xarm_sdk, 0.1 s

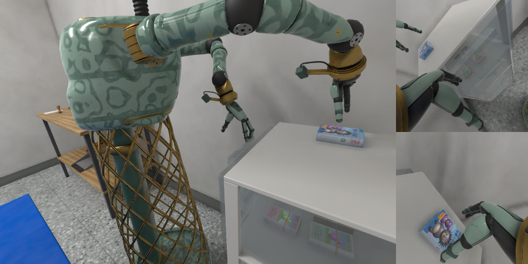R 545 -250 288, 10 -12 -99, 72 70 -1, 81, tips 13 -10 103, 18 89 104, 3 89 105. L 318 -72 189, -13 13 -98, -69 70 19, 81, tips 13 10 103, 18 -89 104, 4 -90 105. Camera 139 -664 446, 7 93 -36, 99 -11 -9
right.set_servo_cartesian([544.6, -250.5, 288.1, -179.3, 9.4, 134.3])
right.set_gripper_position(850)
right.move_thumb(13.0, -10.4, 103.3)
right.move_index(18.0, 89.4, 104.1)
right.move_middle(3.2, 89.4, 105.2)
left.set_servo_cartesian([318.0, -71.5, 189.4, 169.1, -0.1, -135.1])
left.set_gripper_position(850)
left.move_thumb(12.7, 10.5, 103.3)
left.move_index(17.8, -89.0, 104.3)
left.move_middle(3.7, -89.9, 105.1)

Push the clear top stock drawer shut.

right.set_servo_cartesian([551.1, -249.7, 287.9, -179.8, 9.9, 134.5])
right.move_thumb(13.0, -10.6, 103.4)
right.move_index(17.9, 89.5, 104.2)
right.move_middle(3.2, 89.6, 105.2)
left.set_servo_cartesian([332.9, -85.9, 189.6, 170.0, 0.0, -135.1])
left.move_thumb(12.7, 10.3, 103.3)
left.move_middle(3.7, -93.3, 104.0)
